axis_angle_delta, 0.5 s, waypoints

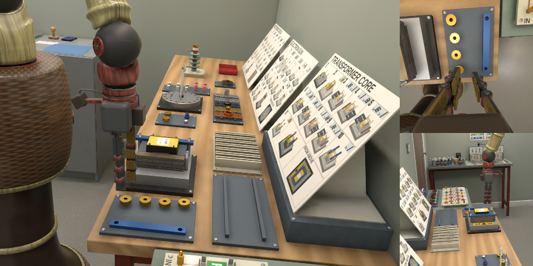R 257 -489 82, 3 -1 -100, -44 -90 -1, 25. Base. Camera 113 -1156 498, 39 83 -41, 92 -39 9

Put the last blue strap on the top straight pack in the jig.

position: -2.2 -5.1 -3.9; rotation: -0.94 0.34 -0.10 0.6
base: 0.0 0.0 0.0
